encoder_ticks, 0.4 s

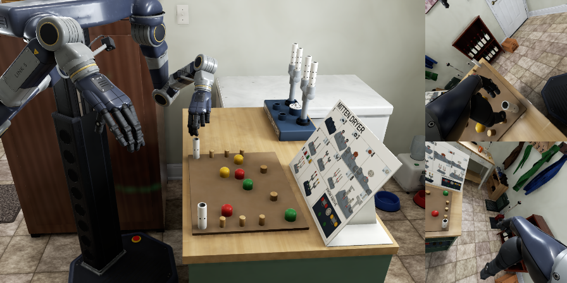R joints 70 79 -47 102 71 -100 19, 464 -363 370, 0 0 -100, 100 0 0, 96, tips 15 -12 123, 21 106 124, 4 106 125, -13 107 122, -28 104 102. L joints 89 20 -87 124 55 -99 -46, 327 146 131, 1 0 -100, -36 93 0, 40, tips 15 -19 125, 24 -74 125, 7 -74 126, -10 -40 66, -22 -39 60. Torso joints 701. Base. Camera 1016 -884 756, -45 75 -48, 86 52 1
2848,2943,1512,3214,2851,915,2262,96,15,-12,123,21,106,124,4,106,125,-13,107,122,-28,104,102,3061,2281,1060,3463,2676,921,1525,40,15,-19,125,24,-74,125,7,-74,126,-10,-40,66,-22,-39,60,701,0,0,2048

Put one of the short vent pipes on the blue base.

2848,2944,1513,3214,2852,915,2262,96,15,-12,123,21,106,124,4,106,125,-13,107,122,-28,104,102,3126,2270,990,3450,2659,942,1496,36,15,-22,124,24,-73,125,7,-72,125,-10,-40,65,-21,-39,60,701,0,0,2048
